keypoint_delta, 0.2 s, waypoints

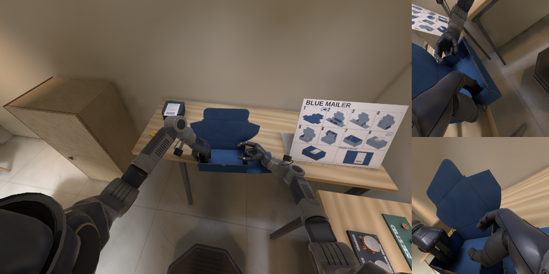R 161 598 429, -98 18 6, 5 -10 99, 46, tips 18 18 124, 23 78 125, 8 79 125, -10 41 65, -21 39 59. L -28 630 407, -11 99 2, -99 -11 7, 4, tips 15 -38 123, 22 -56 124, 6 -56 123, -10 -44 56, -22 -42 51. Base. Camera 666, 0 75 66, 100 0 0

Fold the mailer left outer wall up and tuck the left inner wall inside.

R499507500499497499500499500t497499500i500499500m498499500r500500499l500500500 L497511502504501496495500497t499482493i500505498m499505497r500502501l500500500 B501500500
